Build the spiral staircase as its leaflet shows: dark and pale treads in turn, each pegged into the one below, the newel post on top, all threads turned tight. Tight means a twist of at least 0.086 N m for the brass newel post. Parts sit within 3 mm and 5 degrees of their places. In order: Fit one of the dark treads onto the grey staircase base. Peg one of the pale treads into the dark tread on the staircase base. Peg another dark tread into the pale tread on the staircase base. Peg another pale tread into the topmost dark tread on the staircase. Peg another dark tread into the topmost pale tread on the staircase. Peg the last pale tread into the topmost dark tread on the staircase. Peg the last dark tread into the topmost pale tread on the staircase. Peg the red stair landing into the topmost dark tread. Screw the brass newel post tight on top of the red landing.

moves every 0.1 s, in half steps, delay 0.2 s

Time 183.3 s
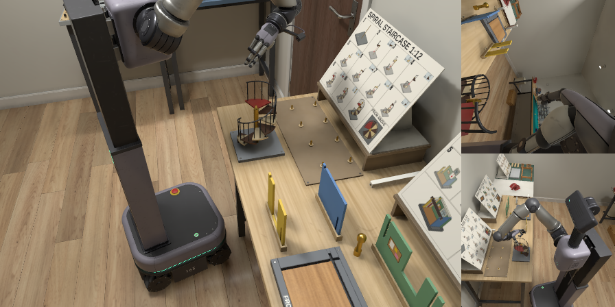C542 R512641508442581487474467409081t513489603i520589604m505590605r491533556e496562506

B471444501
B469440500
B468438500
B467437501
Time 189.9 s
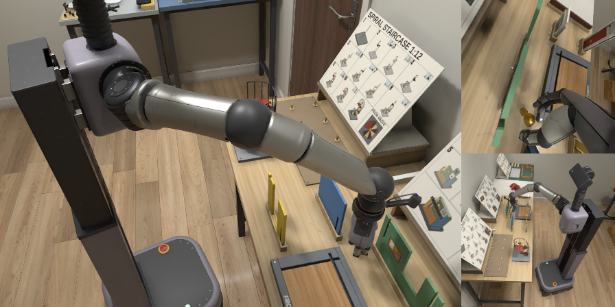C542 R573692385522581554466558426044t513511605i520568606m505568605r491533556e505604385

hold
hold
hold
hold
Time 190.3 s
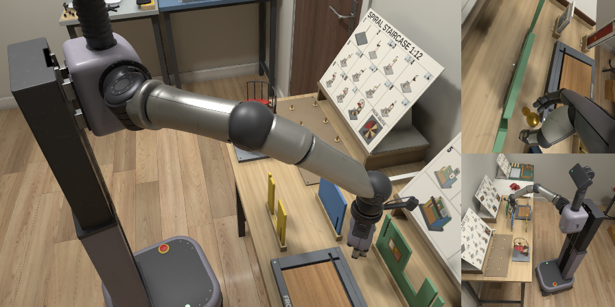C542 R573696387522581554466558426044t513511605i520568606m505568605r491533556e506606386

hold
Rt500505500i500495500m500495500
hold
Rt500505500i500494500m500495500
Rt500504500i500493500m500495500
Rt500504500i500493500m500495500
Rt500504500i500493500m500495500
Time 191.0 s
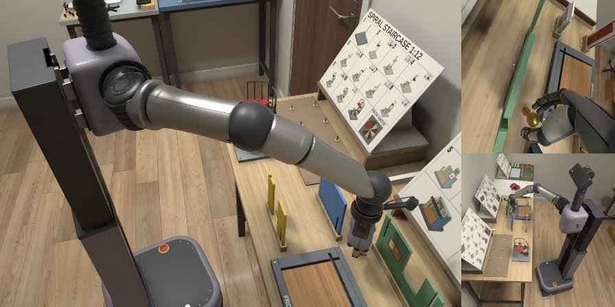C542 R573696387522581554466558426033t513516605i520562606m505562605r491533556e506606386

Rt500505500i500493500m500495500
Rt500505500i500493500m500495500
Rt500505500i500493499m500495500
Rt500501500i500496499m500499500
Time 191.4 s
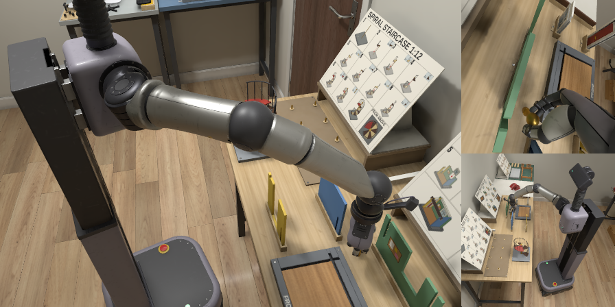C542 R573696387522581554466558426021t513521605i520553606m505556605r491533556e506606386

Rt500506499i499496499m500498499r500500499
Rt501511497i499495498m500497498r500500498
Rt501514496i499493498m500495498r500500497
hold
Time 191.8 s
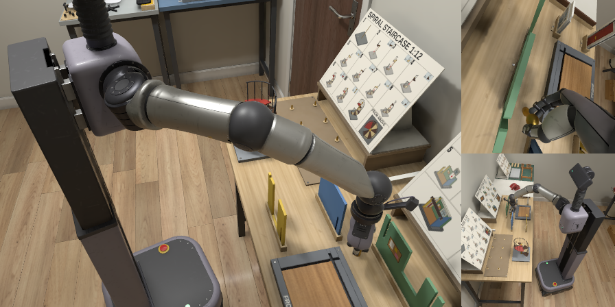C542 R573696387522581554466558426019t513521605i520551606m505554606r491533555e506606386

R498492501t501512497m500495498r500500498
R498486501t501511497i498492497r500500498
R498472501r500500498
R498460501
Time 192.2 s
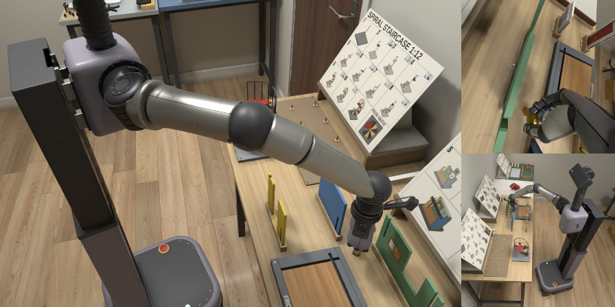C542 R573696387522581554466558426017t513523605i521551606m505555605r491533552e506606386

R498452501i498493498r500501498
R496448501
R498456501
R498470501r500501498
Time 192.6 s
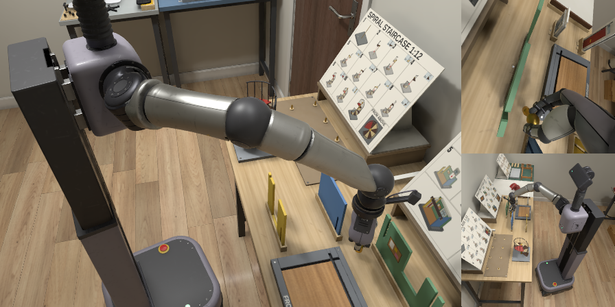C542 R573690387522581554466558426018t513523605i520551606m505554605r491534550e505603385

hold
hold
hold
hold
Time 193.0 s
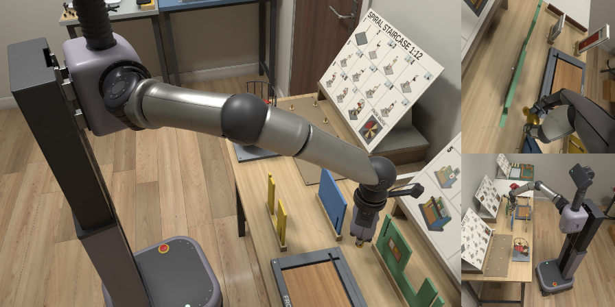C542 R573686387522581554466558426018t513523605i520551606m505554605r491535548e504600384

R498486508501496498500
R497472518501492498500
R496450532501484498500e493464504
R494430548500478500500e490454505
R493406565502470501500e487444509
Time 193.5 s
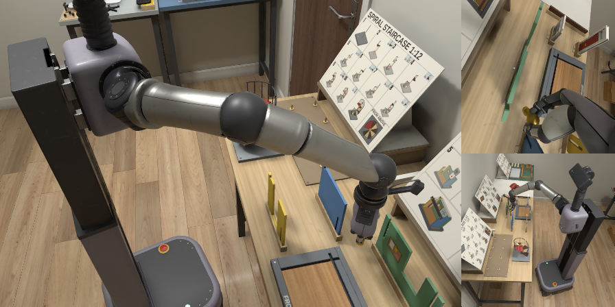C542 R573684388521581555469559425018t513523605i520551606m505554605r491535548e503599383

R490392579502464501500
R488384588504460499500
R483384595506456500500
R480388600509454499500
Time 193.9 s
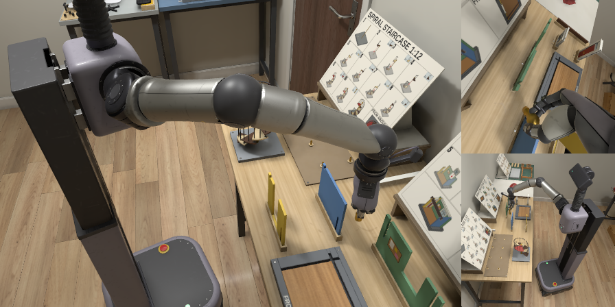C542 R572670398513581558481559422018t513523605i520551606m505554605r491535548e501591384

R474394605508450500500
R470402610508448500500
R464410617506446500500
R459424621506444502500e496464532
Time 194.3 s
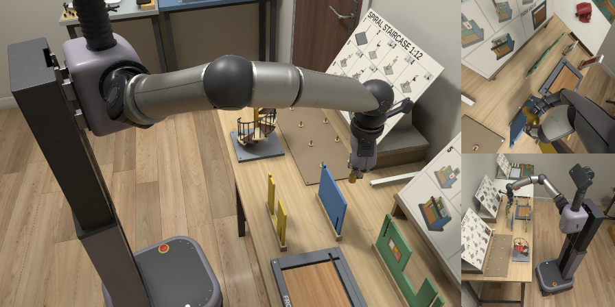C542 R569655412500579562498562422018t513523605i520551606m505554605r491535548e498583386

R453434626506442502500e498464539
R445450630504440501500
R439462632502440501500
R432474634500440500500
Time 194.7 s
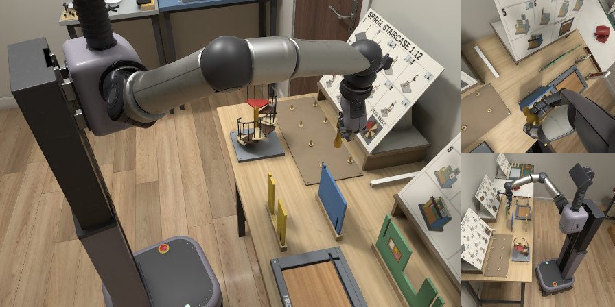C542 R562641433478576561524565427018t513523605i520551606m505554605r491535548e498577391

R428484633498442499500
R422490633497442497500
R418494632497442495500e501476565
R413496628497444495500
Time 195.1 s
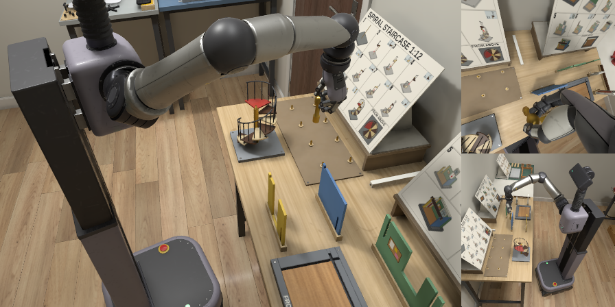C542 R552637451462576552543564437018t513523605i520551606m505554605r491535548e498573398

R409498625497444495500
R405498624497446497500
R404498621497446497500
R403500617499448498500e495486576
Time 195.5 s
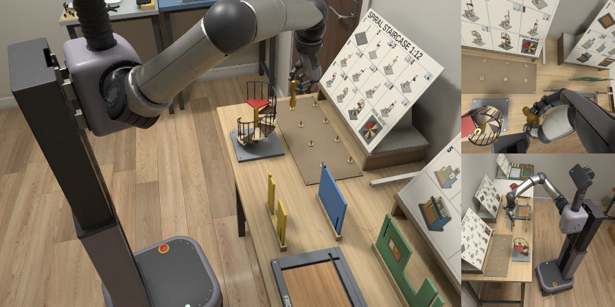C542 R537637473449579534564562455018t513523605i520551606m505554605r491535548e498569409

R404506609499452498500e494490575
R415518593501458498500e495496570
R429534574500468500500
R451550550502478501500
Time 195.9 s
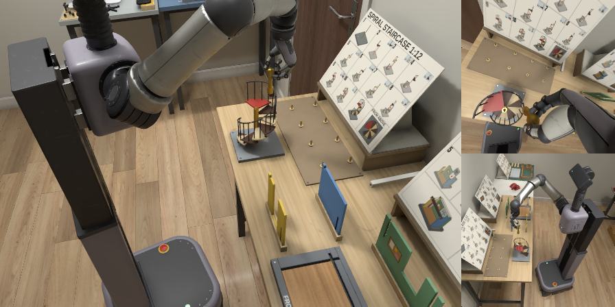C542 R522638490443580518576560474018t513523605i520551606m505554605r491535548e498567421

R470562529
R485562514500494500500t502512497r500501499
R493554504
R498538501
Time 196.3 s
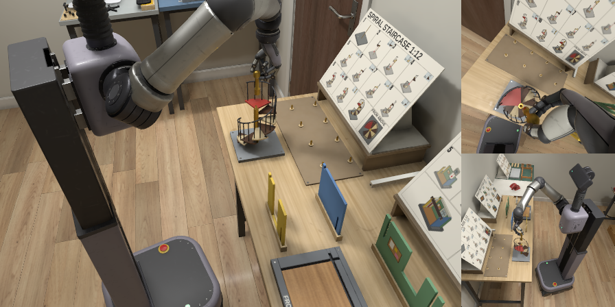C542 R515645498441580511578560483018t513523605i520551606m505554605r491535547e498568429

R498526501
hold
hold
hold
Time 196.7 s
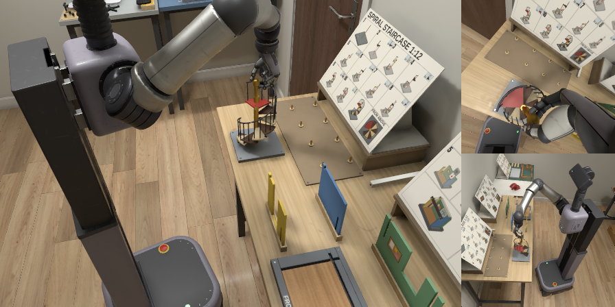C542 R514652498441580510578560483018t513523605i520551606m505554605r491536547e500571431

R498500499
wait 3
R498502501502500501500
R496506501
R496514499
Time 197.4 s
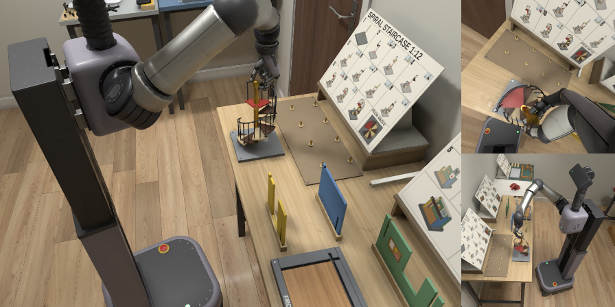C542 R514653498441580510578560483018t513523605i520551606m505554605r491536547e501572431

R496518499
R498522499
R498520501
hold
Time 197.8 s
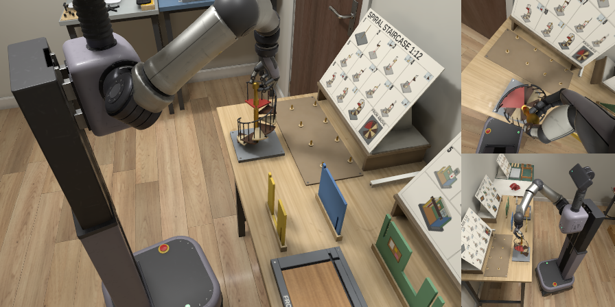C542 R514655498441580511578560484018t513523605i520551606m505554605r491536547e501572431

R498506501
hold
hold
hold
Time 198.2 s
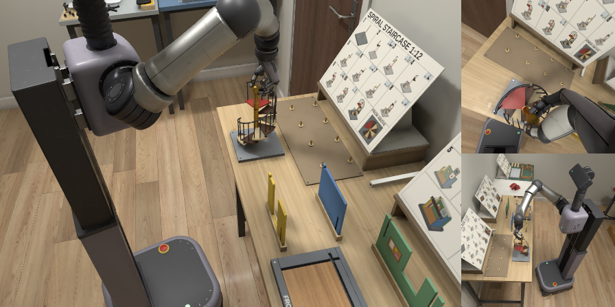C542 R514657498441580511578560484018t513523605i520551606m505554605r491536547e502573432

Rt501506499i500496499m500498499
Rt500501500i500499500m500499500
Rt500499500i500502500m500501500
Rt500497500i499503500m500503500
Rt500496500i499504500m500504500
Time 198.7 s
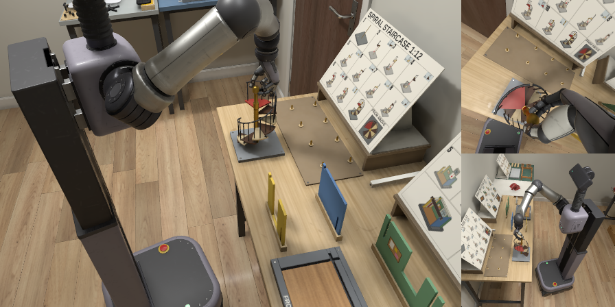C542 R514657498441580511578560484019t513522605i520552606m505555605r491536547e502573432

Rt500495500i500509499m500506500r500499502
Rt500498500i500509499m500504500r500498505
Ri500505499m500502500r500498506
Ri500500499r500499505
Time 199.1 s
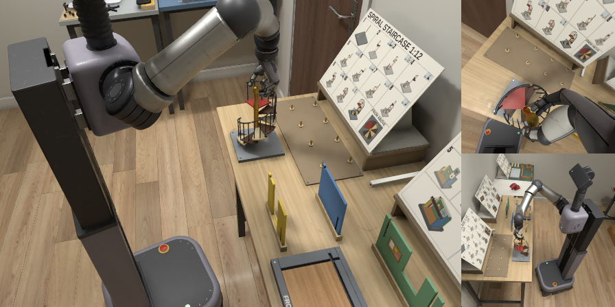C542 R514657498441580511578560484030t513517605i520559606m505561606r491535548e502573432

Ri500498500r500500504
R498500501501494498500
R498500501499484496500
R497498503500468492500e496496507
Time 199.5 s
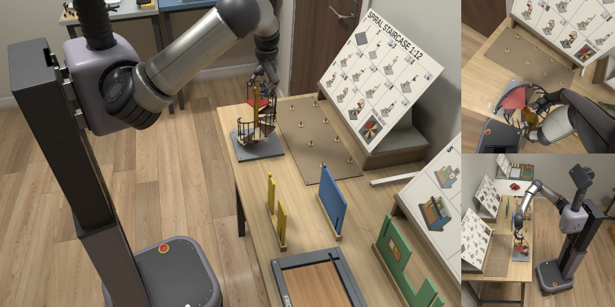C542 R514657498441580511578560484032t513517605i520561605m505562606r491534554e502573432

R496498505500450487500
R494498506501434484500
R492500506501426482500
R493500504504422480500
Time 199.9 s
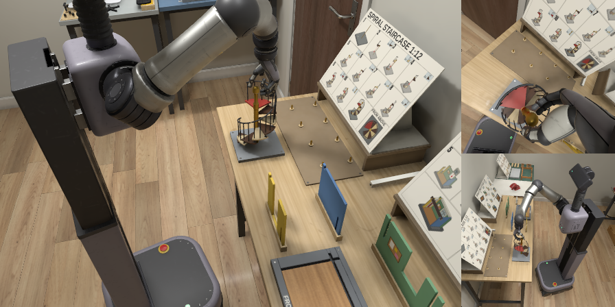C542 R514657498443582501582557498032t513517605i520561605m505562606r491534555e501573433

R493498504506422481500
R494498505509422484500e503500484
R493498504509420486500
R493498504507420492500
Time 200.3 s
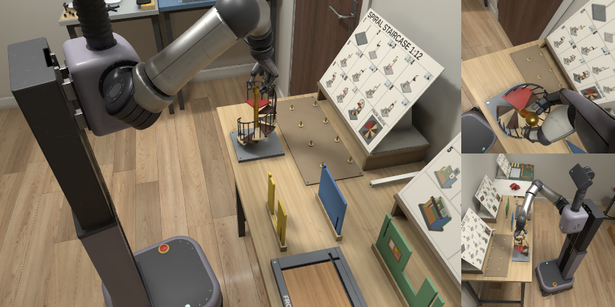C542 R514658498456588481581548534031t513517605i520561605m505562606r491534555e502573432

R493498504504420495500
R494498505502428499500
R497498503501442498500
R497498503501460498500
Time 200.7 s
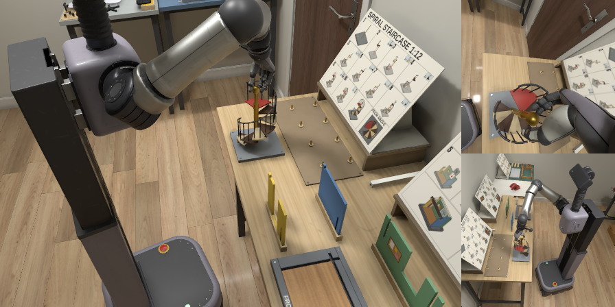C542 R513658498472590468560543567031t513517605i520561605m505562606r491534555e503575429

R498500501500478500500
R498498501500490500500
hold
hold
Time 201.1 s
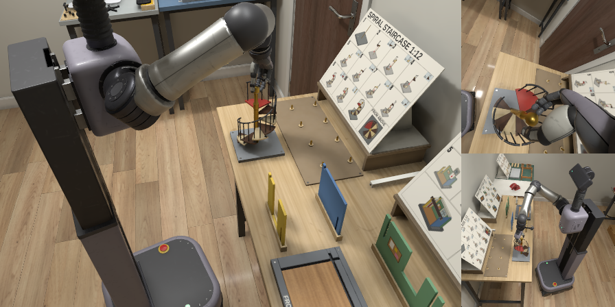C542 R513658499480591463544542579031t513517605i520561605m505562606r491534555e505578427

hold
R498500501t500505500i500496500m500495500
Rt500506500i500495500m500494500
Rt500506500i500495500m500494500
Rt500505500i500495500m500494500
Rt500500499i500495500m500494500
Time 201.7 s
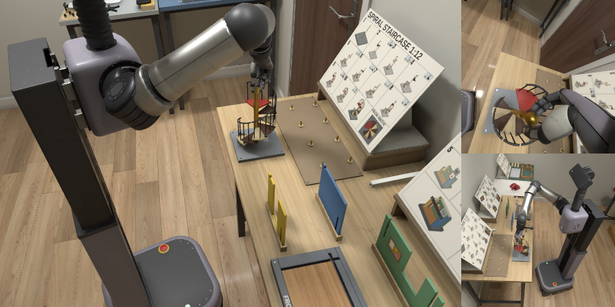C542 R513658499480591463544542579025t513521605i520558605m505558606r491534555e505578427

Rt500502499i500498500m500498499
Rt500508498i500498499m500497498
Rt501513498i499497499m500496498r500500498
R496498499500502500500t501515496i499495498m500495497
R498498499500520500500m500494498r500500498
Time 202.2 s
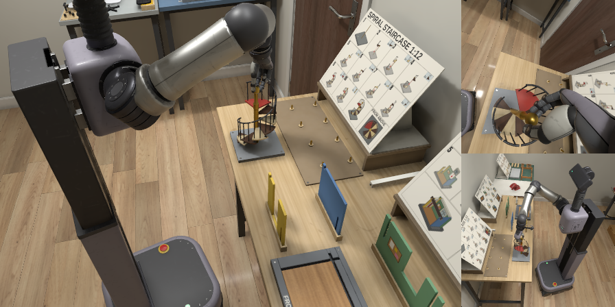C542 R513658499480591463544542579020t513521605i520554606m505554606r491534555e505578428

R498498499500542500500r500500498
R501498498500578500500t501512497r500500498e476466518
R502498494500610500500r500500498
R502498492500634500500
